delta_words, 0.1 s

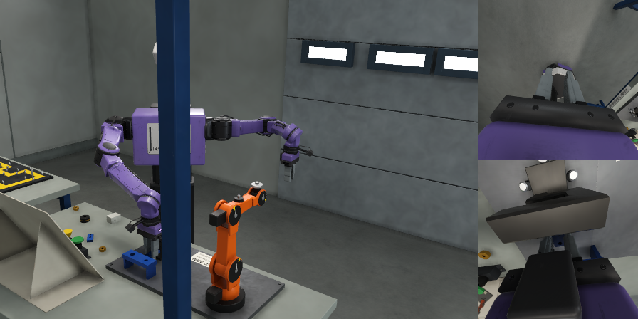R -309 872 1527, 0 100 0, 83 0 -56, 24. L 250 710 1953, -1 100 0, -49 -1 -87, 26. Base. Camera 925, 1 31 95, 100 -3 0

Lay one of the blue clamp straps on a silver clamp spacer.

R down 6 close 24 L right 0 B500500500
